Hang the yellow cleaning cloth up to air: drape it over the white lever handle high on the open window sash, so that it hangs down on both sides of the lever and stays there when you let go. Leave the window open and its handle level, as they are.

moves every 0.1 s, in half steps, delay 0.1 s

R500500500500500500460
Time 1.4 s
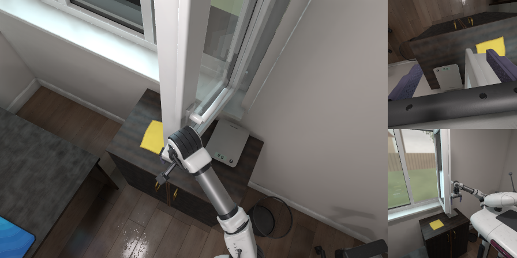C564 R502705312500600500409500542110e546690247

R490506500500502500460
R474518497502506498460
R450536503506514496500
R432554512508522496500e492498516
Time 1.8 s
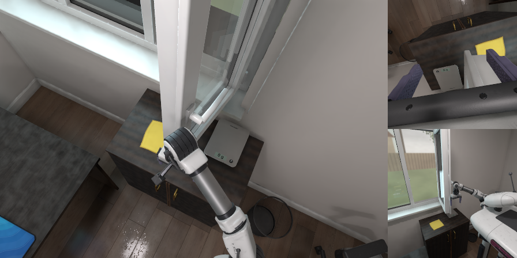C564 R499707312501600500411501545106e546690247

R423564526510530496460e487502534
R427570536512534494460e485516556
R435568542512536492464e484534576
R443566547512536492500e478538581
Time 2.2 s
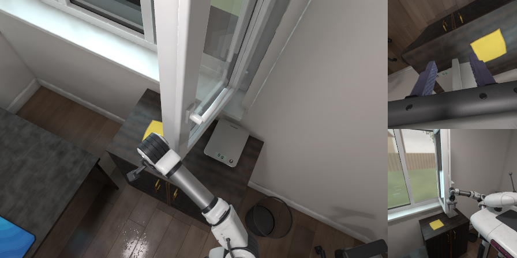C564 R484720318507600507422501563048e544690254

R449562549510538490500e472534579
R453558547510538490500e462516565
R457556547510536488500e458516563
R463554549508536488500e454520563
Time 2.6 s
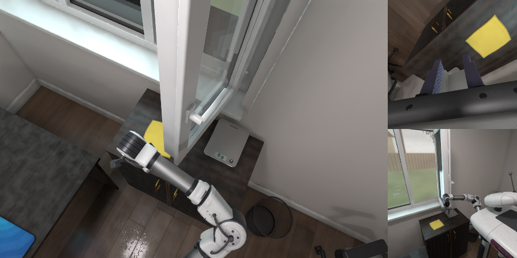C564 R474733327516598511442500581034e538696269

R465556549508536488500e448516561
R465554549508536488500
R467554549506536486500
R469554549506536486500
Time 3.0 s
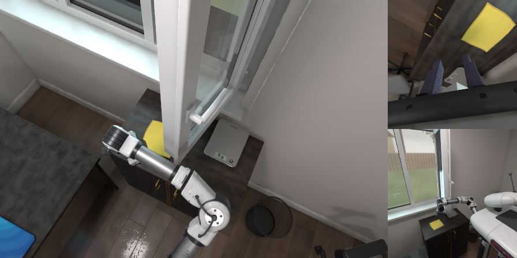C564 R467744337527596510464500593034e528699281

R471558551504536486500
R471558553504536486500
R471560555502538486500
R470564557502538486500
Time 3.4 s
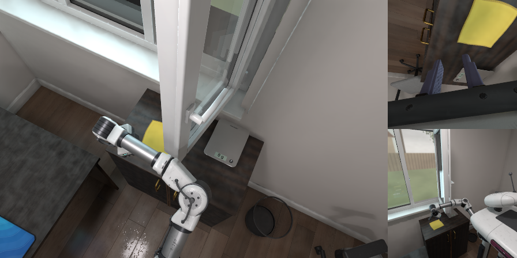C564 R461755348539592504489500599034e513702292

R470570561500536486500e407542550
R470576565500534484500
R474580567500530486500
R480582566500526490500
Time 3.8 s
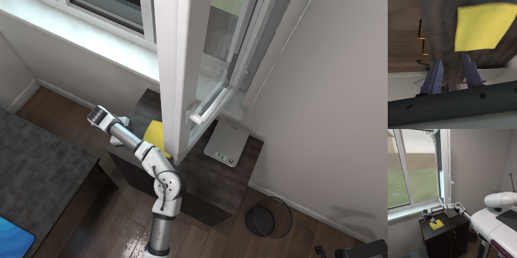C564 R455769361548588492515500599034e495711302

R489572556500516494500
R493556540
R499534522500500500500
R502514510
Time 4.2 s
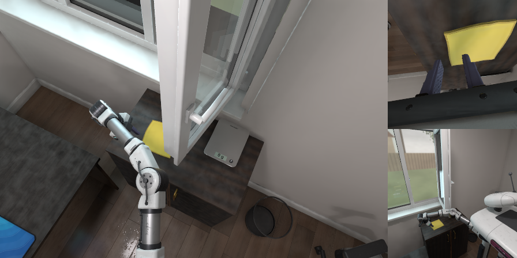C564 R453782371550586487525500597034e479724308

hold
hold
R500500500
R502504500
R508520500
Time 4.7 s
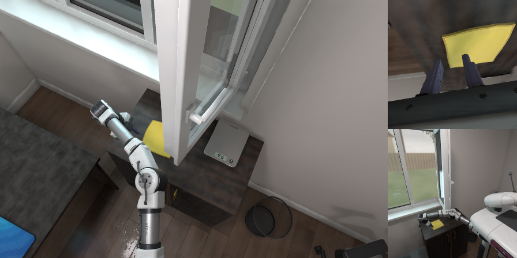C564 R453783372550586487525500597034e478725308

R516540498500502500500
R524556497
R526558497
R524552497
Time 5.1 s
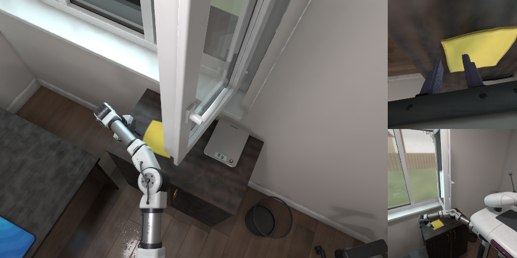C564 R456790371550586487526500597034e481728309

R520544497
R518536496
R516530496
R508518498
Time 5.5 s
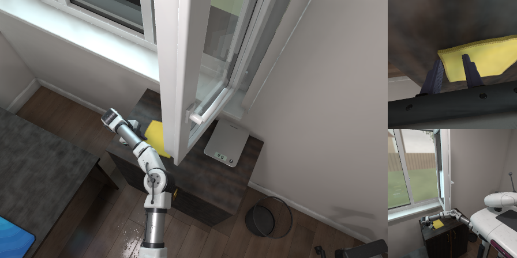C564 R460799371550586487526500597034e485732309

hold
R502508498
hold
R502508498500500500466
hold
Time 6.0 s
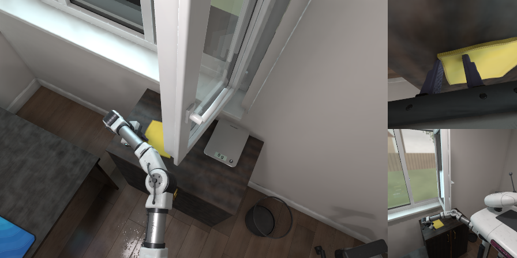C564 R461801371550586487526499597034e486732309

hold
R502508500498502500500
hold
hold
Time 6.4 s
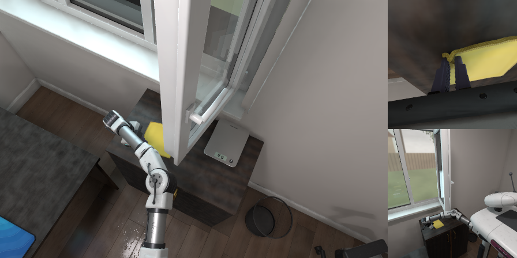C564 R461801371550586487526499596004e486732309

hold
hold
R490494486
R481478471
R471450449
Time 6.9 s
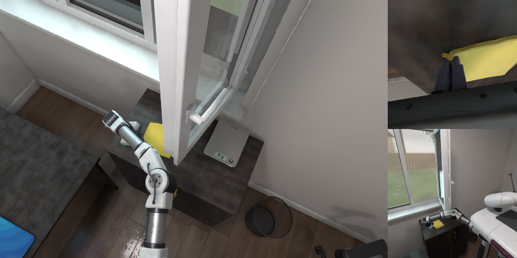C564 R460800369550586487526500596003e486732309

R468424433500502502500e522428485
R472404413500516504500e527408477
R481396403500534506500e537412471
R493396404504550512500
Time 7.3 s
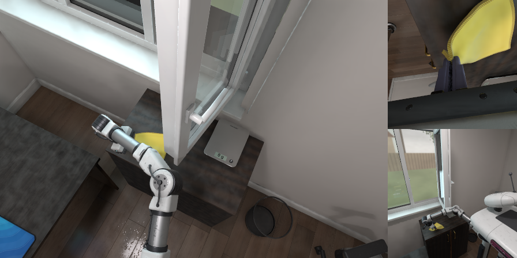C564 R455785354548586485532499595003e491719306

R500400412509558520500e581440458
R508408422513560522500e591446448
R510414430515560522500e591456444
R512420436517560520500e593472444
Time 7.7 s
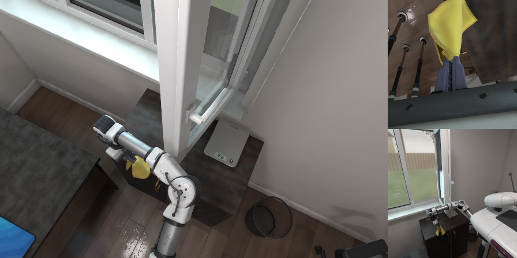C564 R455766337529593477565498576003e506706297

R516422442519560521500e597498449
R521426449520560519500e589500446
R523428453522560517500e582500442
R523430457522558519500e578500438
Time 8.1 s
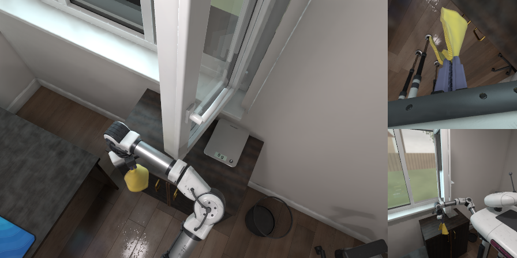C564 R458751326508598484590500544003e524702286

R521434461523556523500e578516440
R521438467525554527500e576524438
R521440471527552529500e570514428
R525440473527550529500e564500414
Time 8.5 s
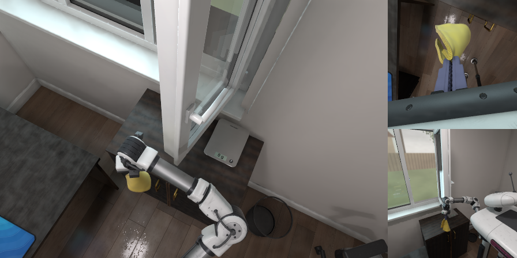C564 R462738318490599502599510508003e540704273

R527438473529550527500e558512421
R527438473529550527500e552528433
R529436475531548527500e546522429
R533434477533548525500e540508419
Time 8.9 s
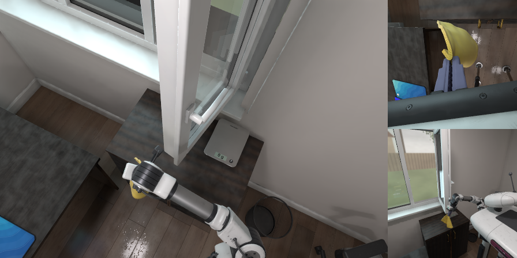C564 R467726312477593529593530478003e552707258

R535434477535546523500e534500409
R537434479537546521500e528498409
R539432479542544519500
R541428479544544515500
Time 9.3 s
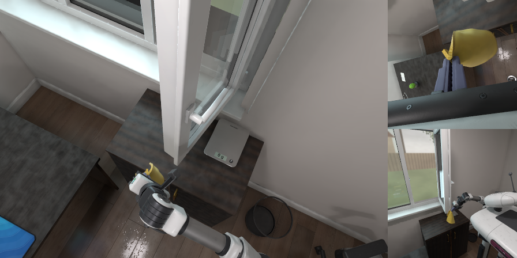C564 R474712308478578559577551461003e559708240

R543428479546542513500
R545426479546542509500
R549424479548542505500e496486426
R551418479550540501500
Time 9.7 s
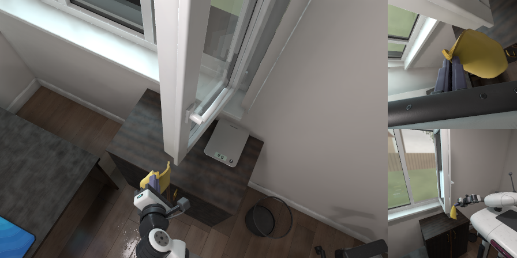C564 R483698304495554584560569460003e561706222

R555414479550540497500
R559406482550538493500
R560400484552536491500
R560394492548524489500
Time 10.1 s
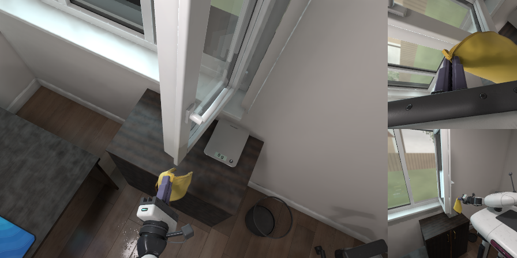C564 R494680300520521596553580471003e558702209

R556396499542514489500
R544416509532506491500
R530444513520502495500
R514472510510500496500
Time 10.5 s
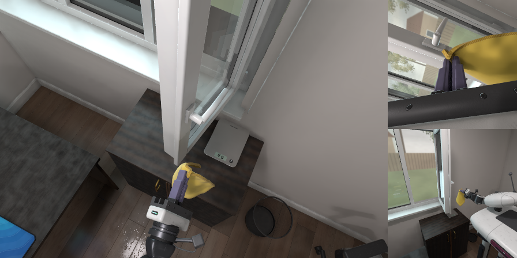C564 R504661300530494595556582487003e558702203

hold
hold
hold
R500500500
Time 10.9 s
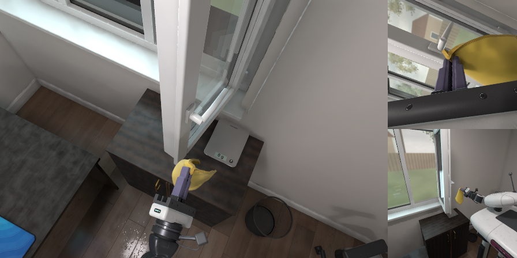C564 R505659301530491595557581490003e558703204

hold
hold
hold
hold
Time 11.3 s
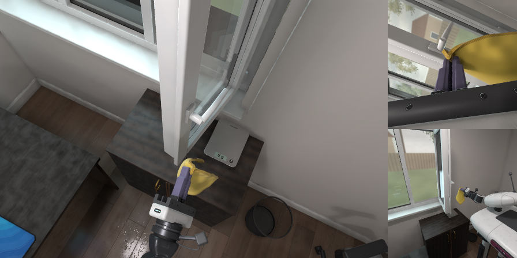C564 R505659301530491595557581489003e558703204

hold
hold
hold
hold
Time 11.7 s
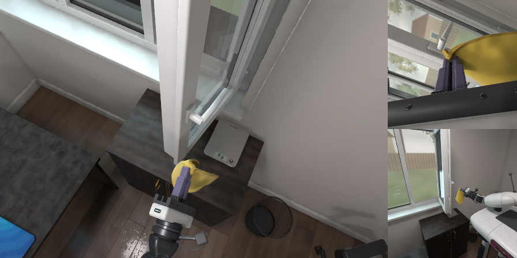C564 R505659301530492595557581489003e558703204

hold
hold
hold
hold
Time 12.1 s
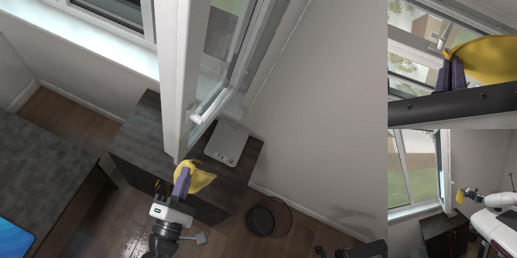C564 R505659301530492595557581489003e558703204

hold
hold
hold
hold
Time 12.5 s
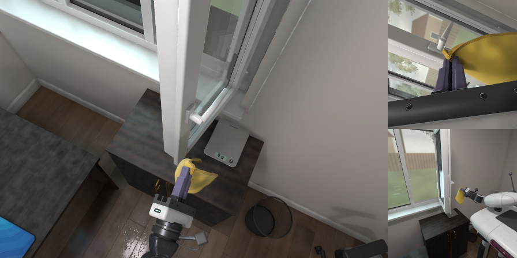C564 R505659301530492595557581489003e558703204

hold
hold
hold
hold
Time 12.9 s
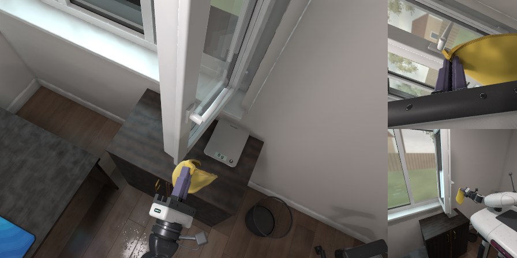C564 R505659301530492595557581489003e558703204

hold
R504480504504496500500
R510454508506490500500
R518422514510484500500
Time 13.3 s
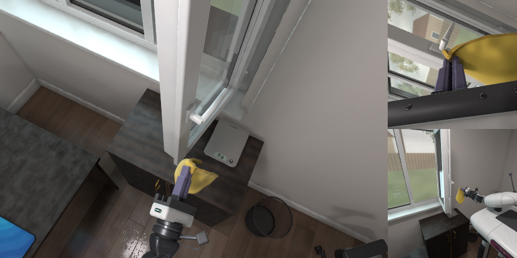C564 R505657302528490595557582491003e558703204

R523398521514480498500
R527376525518476498500
R531364529520474499500
R531358531520472499500
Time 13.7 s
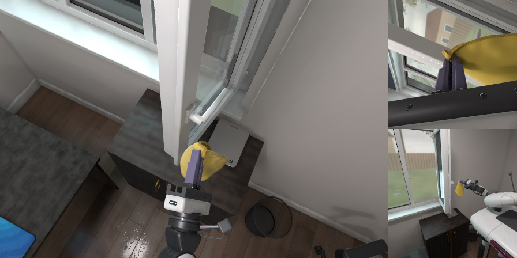C564 R510635306514482597558581507003e560705211

R531362539520470499500
R527372553518466498500
R524386571516466498500
R520412589512466498500
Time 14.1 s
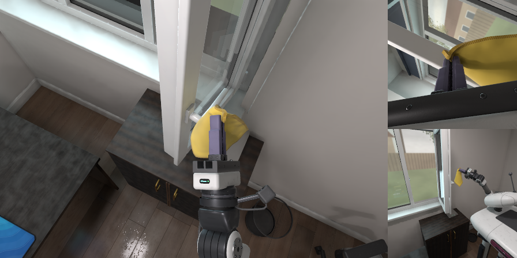C564 R515608314492470595554579529003e559702225

R515436600508466500500
R511458610504466500500
R507472614502466500500
R499488606500472500500
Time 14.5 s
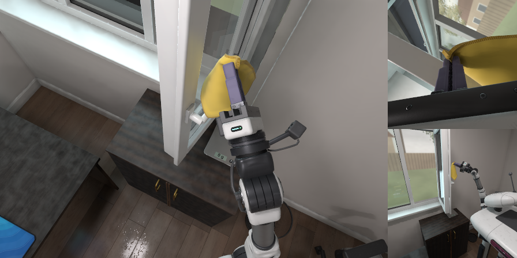C564 R519595334470466589546577544003e552699247

R496502592500480500500
R494520576500486500500
R494538564496490500500
R497560540490494496500e505530522
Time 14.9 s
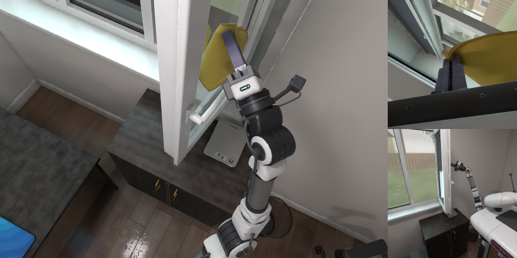C564 R518596351458467584539577550003e543698264

R498574516484498492500e522534501
R500580498480500489500e530536487
R500582494480500489500
R496578486480498489500
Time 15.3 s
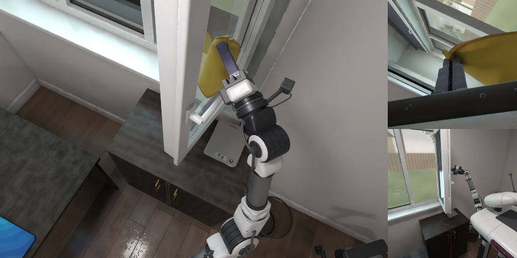C564 R518611355455478587543580542003e546704265

R495576476480498491500
R493566464482498492500
R493560456484500492500
R495556452484500494500
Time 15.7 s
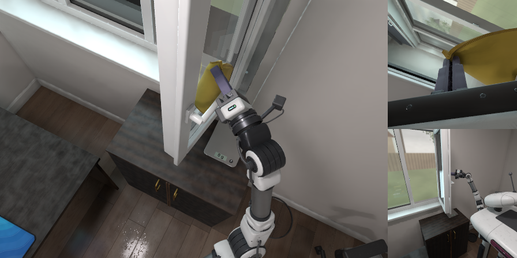C564 R517625350454492588548582533003e553711259

R501552450486500498500
R519542450490502506500
R537530451492504516500
R547526453493504522500
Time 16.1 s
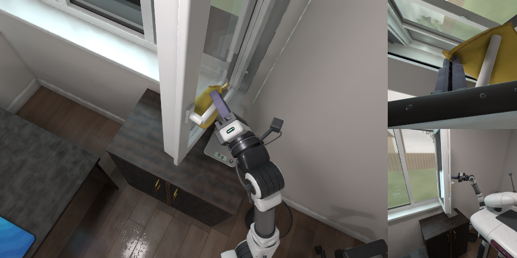C564 R519635340455498590547584525003e559716251

R549530457495506524500e525550463
R543542463499506528500
R537554471501506530500
R526562483501506532500
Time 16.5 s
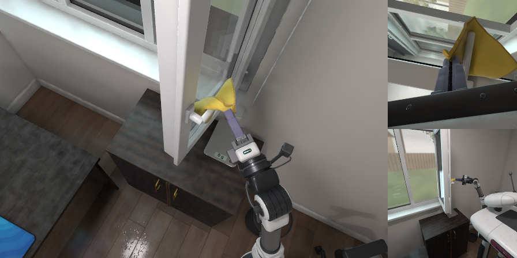C564 R528642331460492591532592522003e564727242

R514566492503506532500
R498564502505504532500
R488560508507504530500
R482550510507504526500
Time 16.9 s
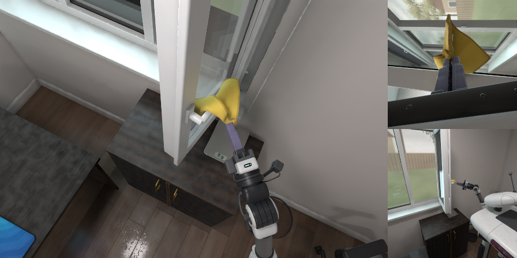C564 R530655330466482592512596524003e567744236

R484540510507504520500
R490522506504502512500
R496508504
hold
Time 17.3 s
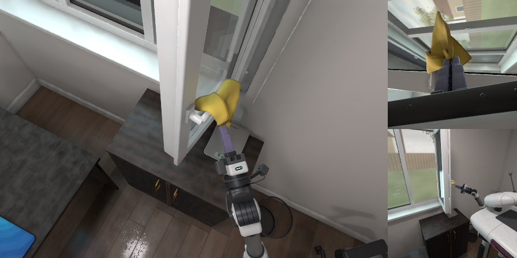C564 R528662332471474592501596527003e567754235

R500500500
hold
hold
hold
hold
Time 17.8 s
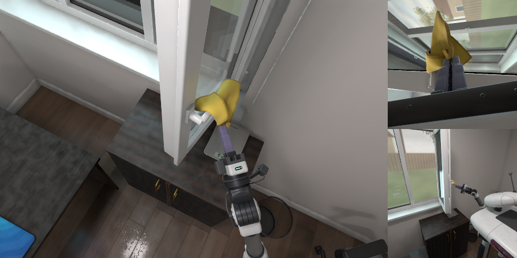C564 R528662332471475592501596527003e566754235

R500500500500500502532
hold
hold
hold
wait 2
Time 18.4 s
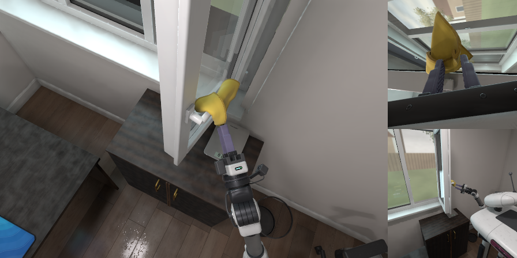C564 R528662332471474592500596527034e566754235

R504502492
R513508476
R521516457
R526524441
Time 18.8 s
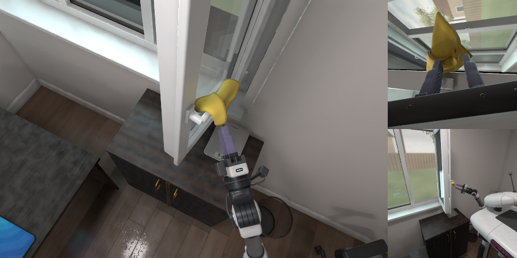C564 R528663330471474592500596527035e567755234

R530530429
R534538419
R534540419
R526534437
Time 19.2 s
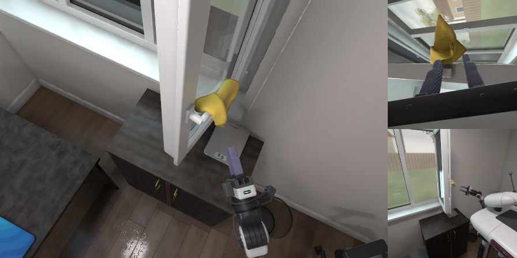C564 R534669316472474592500596527035e566765223

R515520460
R506510482
hold
hold
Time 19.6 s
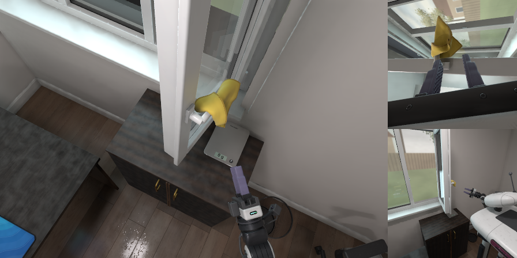C564 R538674307472474592501596527035e564772217

hold
hold
hold
hold
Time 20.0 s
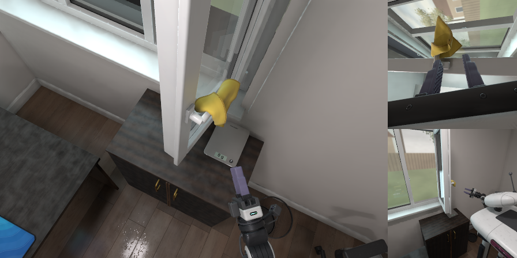C564 R538674307471474592501596527035e564772217

hold
hold
hold
hold
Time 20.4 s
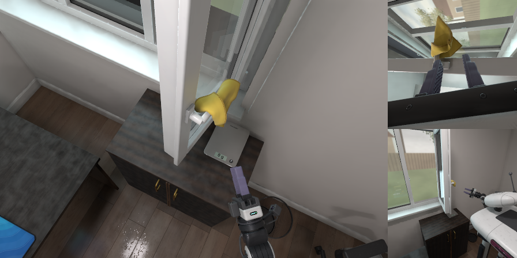C564 R538674307471474592501596527035e564772217

done
